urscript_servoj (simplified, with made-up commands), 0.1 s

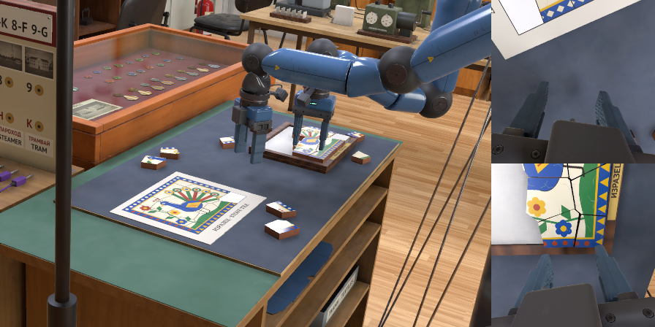R joints 1 -5 119 0 -114 116, 391 -224 76, 0 -1 -100, -89 46 0, 55. L joints -36 46 44 0 -90 56, 564 -142 76, 0 0 -100, 33 -94 0, 61. Torso joints 702. Base. Camera 966 1403 687, -23 -90 -37, -97 21 10
right: servoj([0.0222, -0.0846, 2.0806, -0.0059, -1.9953, 2.0205])
right: rq_move(107)
left: servoj([-0.6352, 0.7983, 0.7622, 0.0028, -1.5625, 0.9764])
left: rq_move(90)
set_torso([0.702])
set_base([0.000, 0.000, 0.0000])

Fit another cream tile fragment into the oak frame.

right: servoj([0.0084, -0.0891, 2.0852, 0.0023, -1.9924, 2.0147])
left: servoj([-0.6356, 0.7973, 0.7648, 0.0026, -1.5636, 0.9768])
set_base([0.000, 0.000, 0.0005])
